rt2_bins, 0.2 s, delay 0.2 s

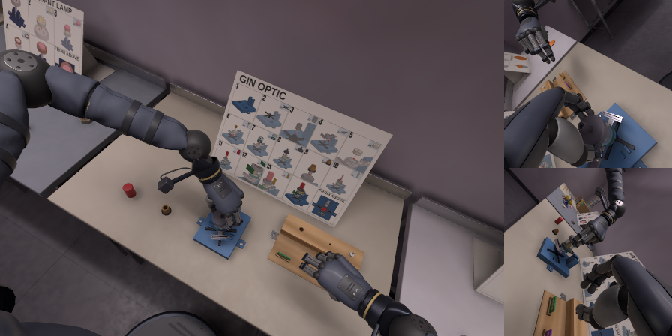R 454 -195 1033, 31 37 -87, 5 91 40, 24, tips 15 27 124, 24 66 126, 6 66 126, -10 40 66, -21 39 60. L 453 67 1002, 0 1 -100, 14 99 1, 43, tips 15 -17 124, 24 -75 126, 6 -75 125, -10 -43 56, -22 -42 51. Camera 216 -89 1647, 53 22 -82, 53 -84 12

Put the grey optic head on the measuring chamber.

0 128 128 128 128 128 128 193 128 128 128 128 128 128 128 128 128 128 128 128 128 128 128 128 128 128 127 128 70 180 128 128 128 128 128 128 128 128 128 128 128 128 128 128 128
